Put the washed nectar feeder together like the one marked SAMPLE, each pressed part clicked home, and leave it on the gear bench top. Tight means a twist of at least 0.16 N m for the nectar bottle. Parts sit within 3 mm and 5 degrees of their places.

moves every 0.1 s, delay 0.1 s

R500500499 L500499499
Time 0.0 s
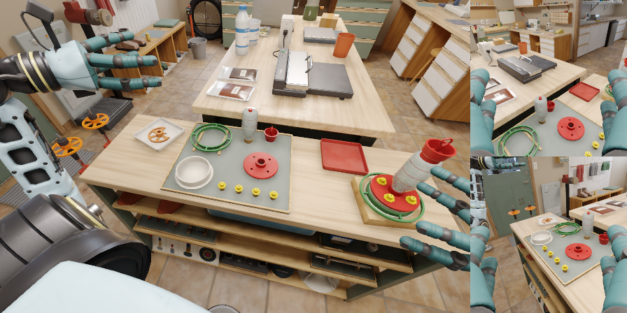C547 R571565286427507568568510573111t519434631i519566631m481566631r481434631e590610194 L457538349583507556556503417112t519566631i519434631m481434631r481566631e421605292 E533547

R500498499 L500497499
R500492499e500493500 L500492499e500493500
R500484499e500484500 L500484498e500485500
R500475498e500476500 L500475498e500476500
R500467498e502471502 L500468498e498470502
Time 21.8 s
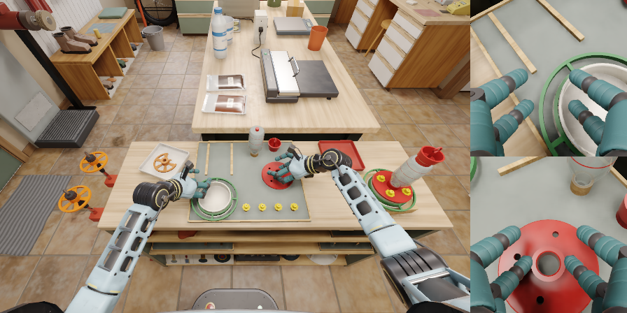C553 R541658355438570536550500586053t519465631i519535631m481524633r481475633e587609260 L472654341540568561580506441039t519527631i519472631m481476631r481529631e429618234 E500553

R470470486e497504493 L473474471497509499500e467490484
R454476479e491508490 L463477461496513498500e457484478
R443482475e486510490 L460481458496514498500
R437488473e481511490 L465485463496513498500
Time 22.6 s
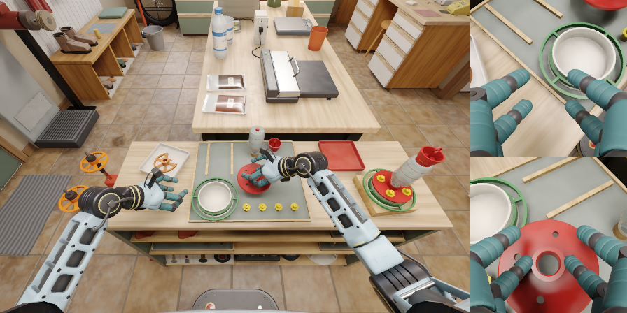C553 R513647343439570536550500586053t519465631i519535631m481524633r481475633e578614254 L455643324552570548567501426036t519526631i519474631m481474631r481526632e410609223 E500553

R435495471500501500500
R437496472e465508493
R442498474e465507492
R455503480
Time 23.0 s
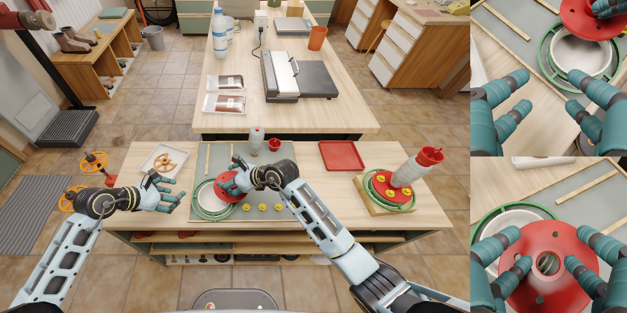C553 R495646336439571536551500586053t519465631i519535631m481524633r481475633e571616253 L455643324552571548567501426036t519526631i519474631m481474631r481526632e410609223 E500553

R469508486
R484508491
R493505495
hold
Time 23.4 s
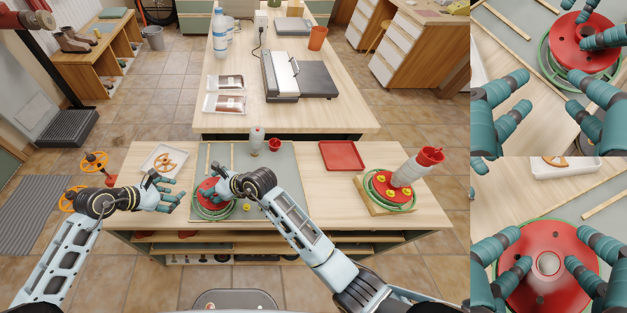C553 R483647331439571537551500586053t519465631i519535631m481524633r481475633e564617251 L455643324552571547567500426036t519526631i519474631m481474631r481526632e410609223 E500553

hold
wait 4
R502499500
hold
hold
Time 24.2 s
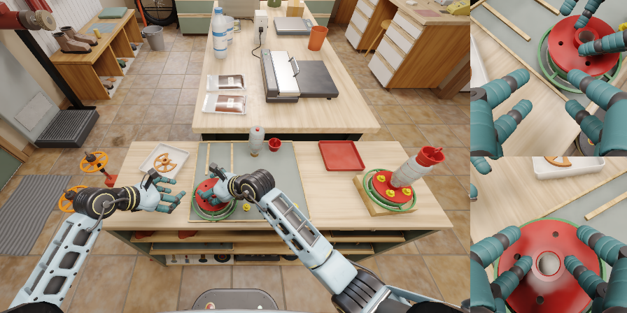C553 R482648331439571536551500586053t519465631i519535631m481524633r481475633e563617251 L455643324552571547567500426036t519526631i519474631m481474631r481526632e410609223 E500553

hold
R502502500
R503506500500501501500
R503509500
R502512499
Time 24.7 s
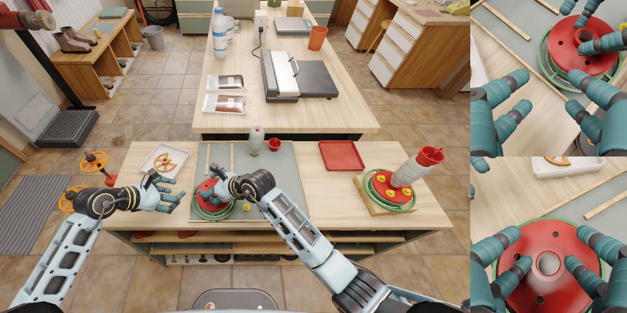C553 R483649331439570537551500586053t519465631i519535631m481524633r481475633e564617251 L455643324552571547567500426036t519526631i519474631m481474631r481526632e410609223 E500553

R501512499
R501513499
R501514499
R501516499
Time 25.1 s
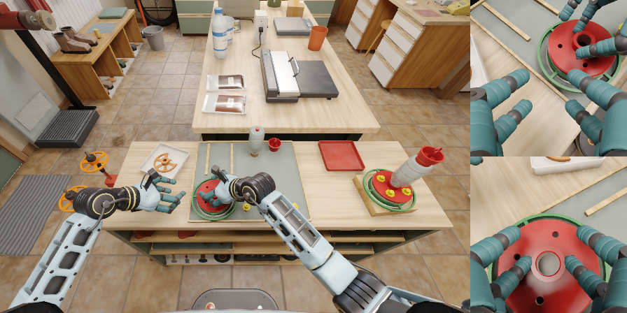C553 R483652331439570537552500585053t519465631i519535631m481524633r481475633e564617251 L455643324552571548567501426036t519526631i519474631m481474631r481526632e410609223 E500553

R501516499 L501500500
R501514499
R501509499
R502504500
